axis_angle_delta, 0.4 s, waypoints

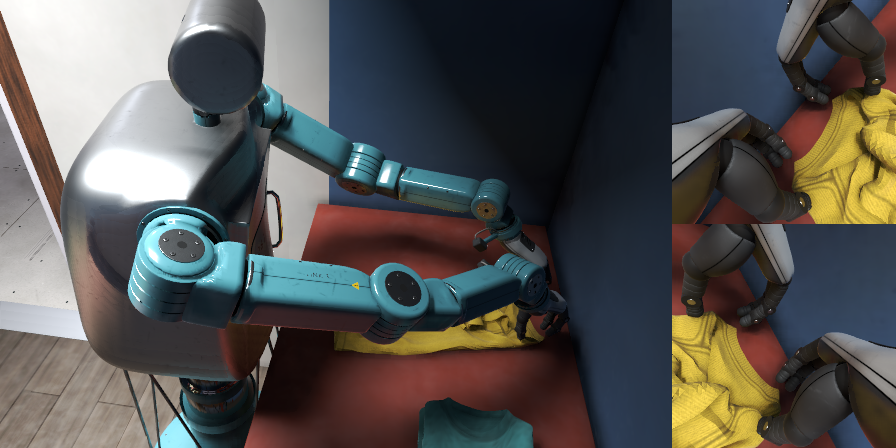R 668 2 34, -2 0 -100, 93 36 -2, 43, tips 15 17 124, 21 76 125, 4 76 125. L 664 121 37, -3 0 -100, -95 31 3, 44, tips 15 -17 124, 21 -76 125, 4 -76 125. Base. Camera 277 -722 886, -1 78 -63, 100 2 1

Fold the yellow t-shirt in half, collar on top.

right position: 0.1 0.0 -2.0; rotation: -0.06 0.08 -1.00 0.4; gripper: 4.4; thumb: 0.0 -0.1 0.0; index: 0.0 0.0 0.0; middle: 0.0 0.0 0.0
left position: 0.0 0.1 -2.1; rotation: 0.44 -0.35 -0.83 0.2; gripper: 4.4; thumb: 0.0 0.0 0.0; index: 0.0 0.0 0.0; middle: 0.0 0.1 0.0
